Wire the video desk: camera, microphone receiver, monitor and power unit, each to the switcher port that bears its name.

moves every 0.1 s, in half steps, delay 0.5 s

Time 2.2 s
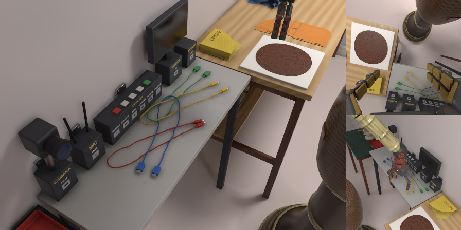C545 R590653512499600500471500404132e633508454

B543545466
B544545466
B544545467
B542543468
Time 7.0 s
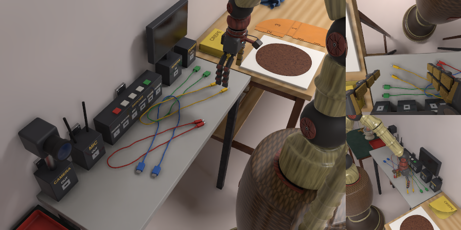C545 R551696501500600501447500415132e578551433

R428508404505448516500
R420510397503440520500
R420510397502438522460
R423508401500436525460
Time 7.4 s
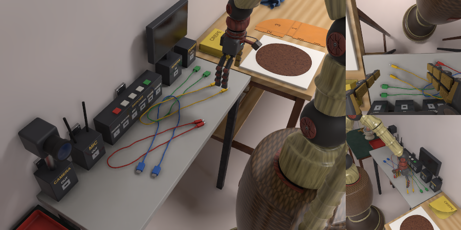C545 R549696498498600501451500413132e577551432

R426506403497434526460
R430504408493434524460
R430504412492434523460
R431504415489434524460
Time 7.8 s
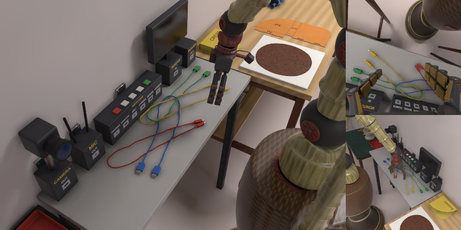C545 R532699477486599502492501400115e576548421

R434504414485434522460
R435502415485434519468
R436504413483434518500
R432506409481438517500
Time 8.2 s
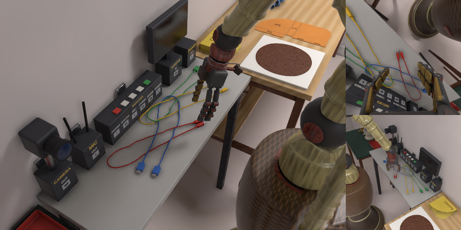C545 R519701460474596492531501405083e575550417

R430508405483444513500
R433512411485456510500
R441514421489468507500
R456512440493482505500
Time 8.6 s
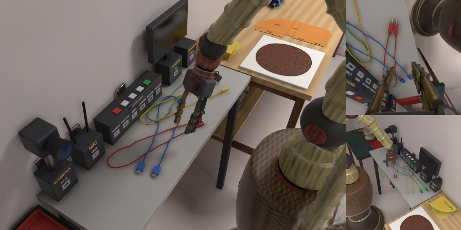C545 R504702440472591468575500433042e567556419

R469508457495490504500
R485502478
hold
hold
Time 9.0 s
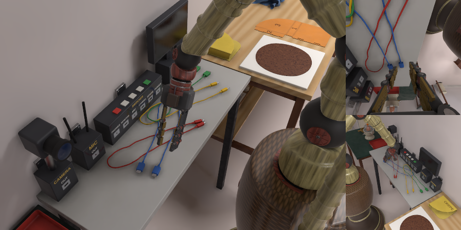C545 R490705422480585452592499461037e554562420

hold
hold
hold
hold
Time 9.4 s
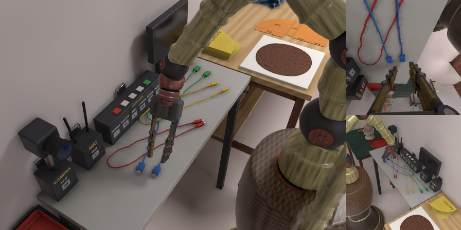C545 R485707416481584449594500465037e551564419

hold
R503494502
hold
R504494500
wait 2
R502514501500498500500
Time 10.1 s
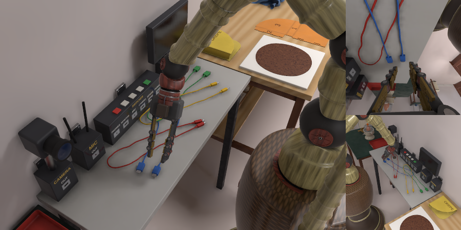C545 R485707417481584449594500465037e551564419

R502530501
R503540499500498500500
R500536500500498500500e470524517
R503528499500498500500e473520515
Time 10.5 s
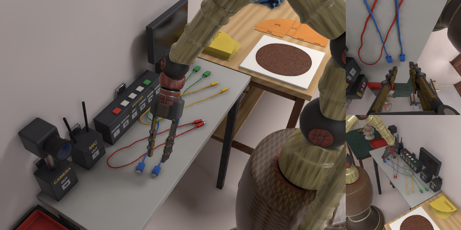C545 R486706417481584449594500465037e551563419

R502520501e480516511
R504510500e490512506
Re494506503
hold
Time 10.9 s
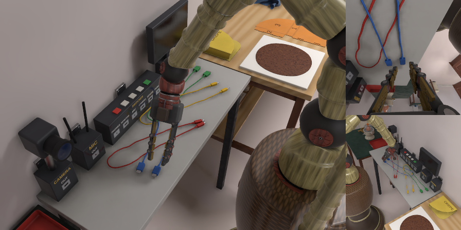C545 R485713417482584449594500466037e546568422

hold
R502498501
R502502501
R502504501
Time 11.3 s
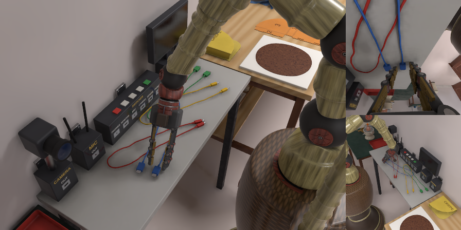C545 R485717417482584449594500467037e545570423

R503506499
R503504499
R503502499
R503500502
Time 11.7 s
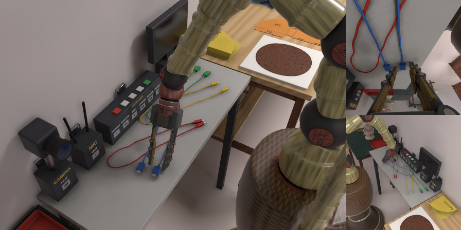C545 R485717417482584449594500467037e544570423

R503502502
R503502502
R503502499
R502496501
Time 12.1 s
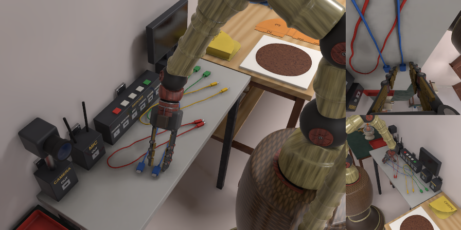C545 R485719416482584449594500467037e544571424

hold
hold
R503498499
hold
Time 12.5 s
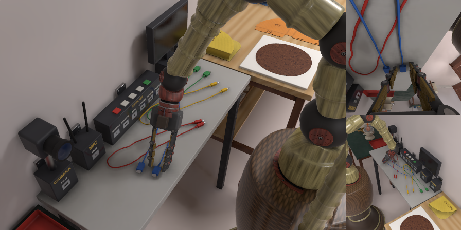C545 R485719417482584449594500467037e543571424

hold
R503498499500500500463
R501498498
hold
hold
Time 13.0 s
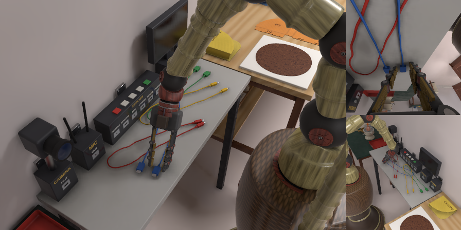C545 R485719417482584449594500467037e543571424

hold
hold
hold
hold
hold
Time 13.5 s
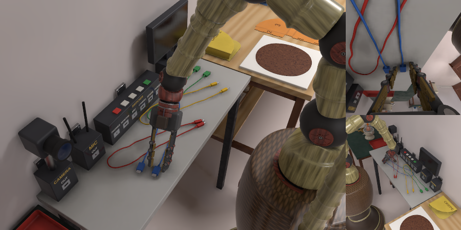C545 R485719416482584449594499467036e543571424

hold
hold
hold
hold
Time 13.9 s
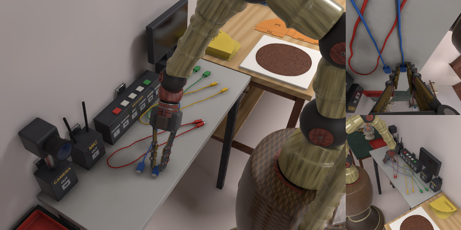C545 R485719416482584449594499467020e543571424

R500468500499502502500
R496442495499508502500
R477432484502528501500
R458446469500548500500
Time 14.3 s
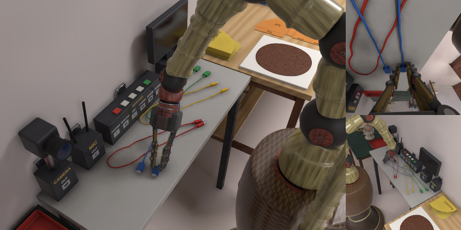C545 R485719416482584449594500467020e543571424

R443462463498562499500
R439476461498566499500
R438486463500568500500
R440490464502568501500
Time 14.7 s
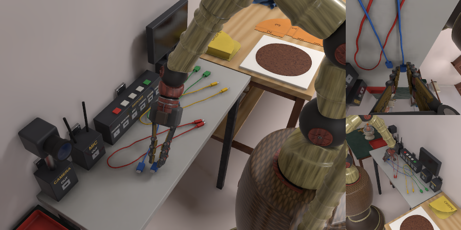C545 R484712416479584450593500463020e546568422

R445492464502566497500
R452494468505560491500
R467496477504542489500
R482498487504522489500
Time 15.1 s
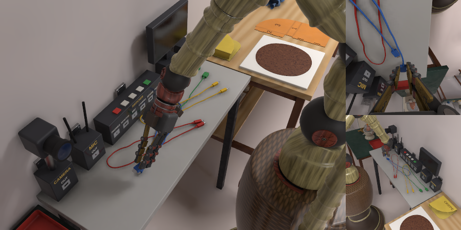C545 R470705407459584465564500423020e554561409

R491498495501512489500
R493496496501510489500
R494496494501510489500
R494496494503510490500
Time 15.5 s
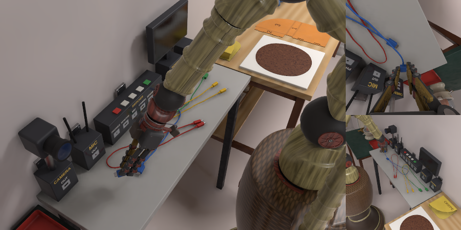C545 R461705401453587484531500405020e553559401

R493498492501510489500
R492496493501512489500
R491498492501514489500
R486498492502516492500
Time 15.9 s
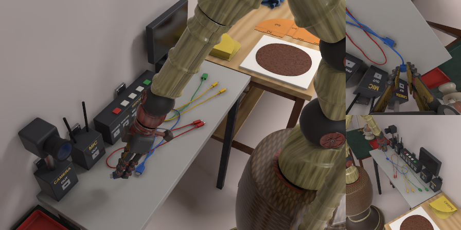C545 R458705399459591491521499402020e543554399

R484496491501520494500
R485496489501520494500
R485496489499520493500
R483496490499520493500
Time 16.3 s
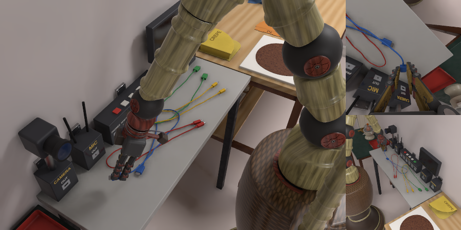C545 R457705398465594494514499401020e536551398

R484498491501520498500
R484498491502520505500
R487496490503518511500
R487496490502518513500
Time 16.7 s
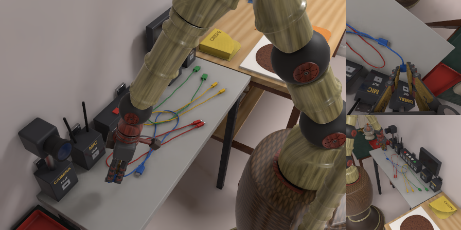C545 R453705395471596500500500400020e533553394

R487496490502518513500
R485498489502518513500
R485498489502516513500
R485500489504516514500
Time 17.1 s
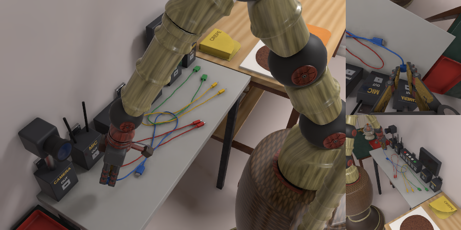C545 R449706393470595504488500401020e531554392

R485500489504516514500
R484500488506516515500
R484500488506514515500
R484502488505514516500
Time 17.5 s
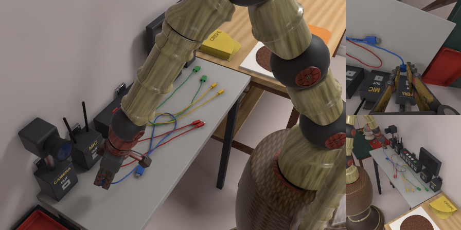C545 R446706391463593509476500403020e530554389

R481502489503516515500
R464506486503522511500
R444514485503528506500
R444516493502522501500
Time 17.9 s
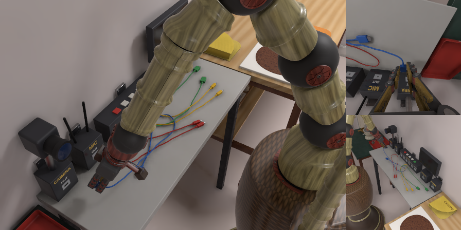C545 R442707389456588518465501406020e529557384

R459512507500512500500
R481498512
R498494508
hold
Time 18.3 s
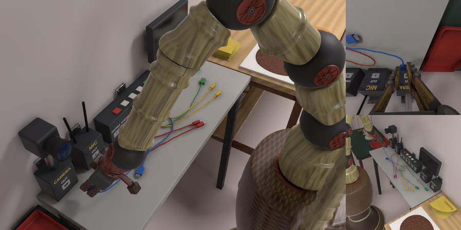C545 R434709386452584527451500413020e523563379

hold
hold
hold
hold
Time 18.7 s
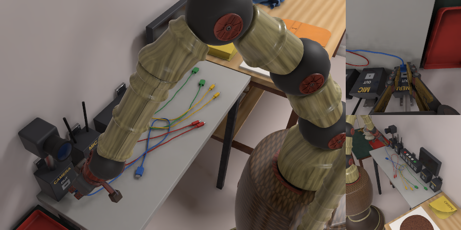C545 R428710387454584529446500416020e519566378

R503496502
hold
hold
hold
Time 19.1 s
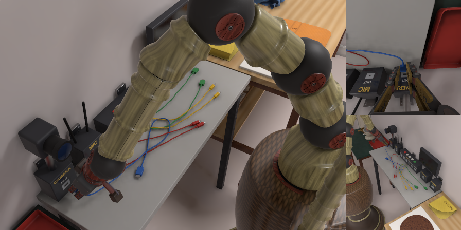C545 R428711387454584529447500415020e519566378

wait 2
R500496500
R496496500
R493496501
R492498502
R492498502
R491496500
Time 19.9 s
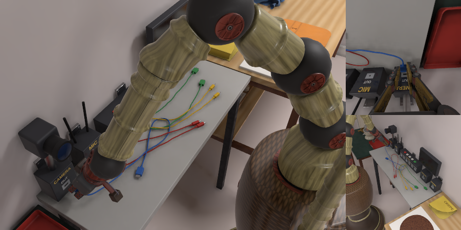C545 R428711387454584529447500415020e519566378

R492494502
R493496505
R493496508
R492496507
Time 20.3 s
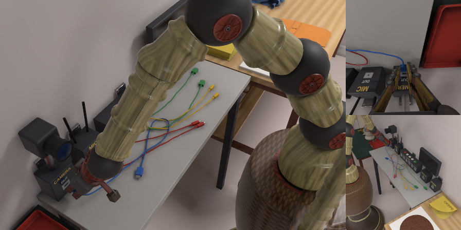C545 R427711387454584529447500415020e518567378

R488498509
R485498510
R482498511
R479496513
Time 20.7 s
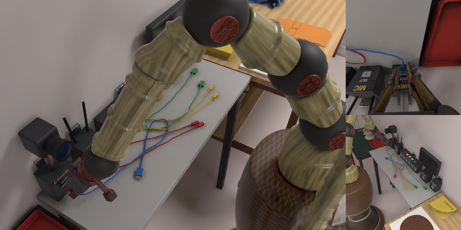C545 R424711387454584529447500415020e517567379

R478496515
R475496516
R475496516
R500496500501500503500
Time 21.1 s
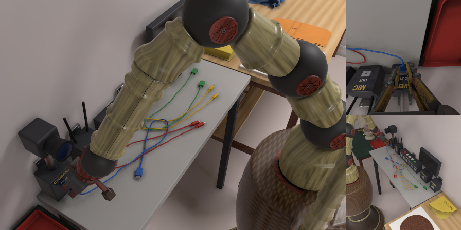C545 R424711388455585529447500415020e516568379

hold
hold
R500496500501500503500
hold
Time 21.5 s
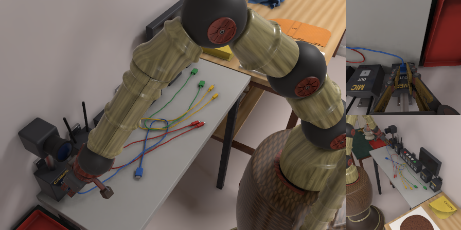C545 R423711388456585528447500415020e516569380

hold
R501496498501500503500
R504496498
hold
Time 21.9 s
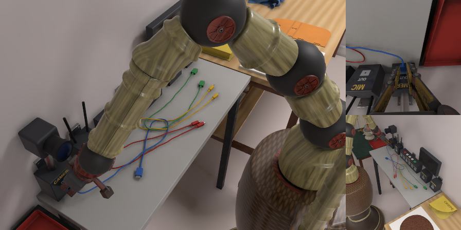C545 R423711389455585528447500415020e516568380

R504494498499500502500
hold
hold
R504496500
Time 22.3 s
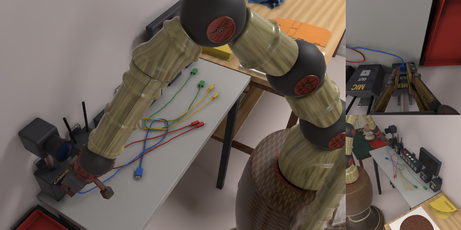C545 R423711389455584529447500415020e516568379

hold
hold
R504496500500500500500
hold
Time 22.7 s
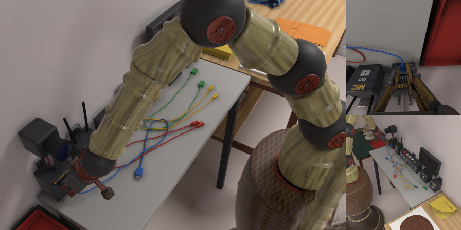C545 R423711389454584529447500415020e517568379

hold
hold
hold
R503496502499500502517
R503496502500500500500
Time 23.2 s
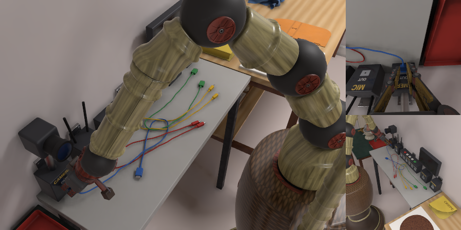C545 R423711389454584529447500415020e517568379

hold
hold
hold
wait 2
R517484491
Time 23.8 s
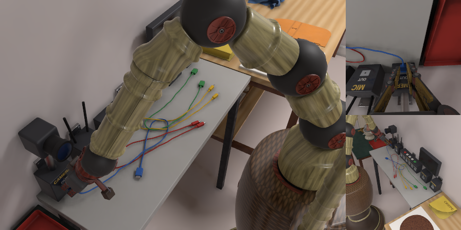C545 R423711389454584529447500415020e517568379

R538464478500498500500
R554456482498486496500
R560466504493468489500
R557478525491460483500
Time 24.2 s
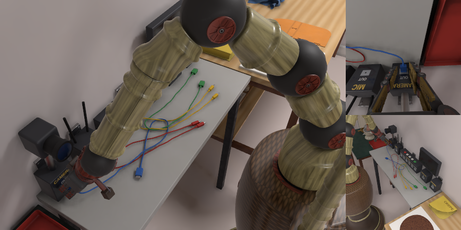C545 R423711389454584529447500415037e517568379

R540486527492466482500
R524494518494476483500
R515500511495480484500
R516498509497482485500
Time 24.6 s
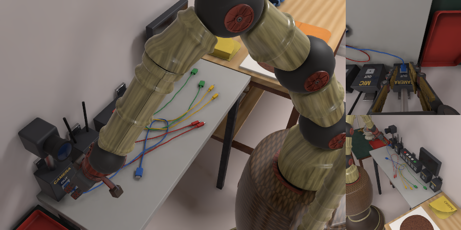C545 R430705386454585526452500412037e523563379

R519494511497484485500
R519494511495484484500
R522496515497474489500
R528496520498462496500
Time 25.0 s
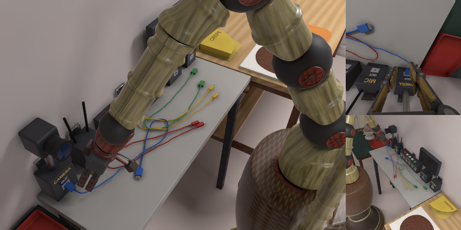C545 R437703390460591511473500404037e528556387

R535496527500456500500
R534494526500456504500
R531496522500458504500
R528498520499458506500
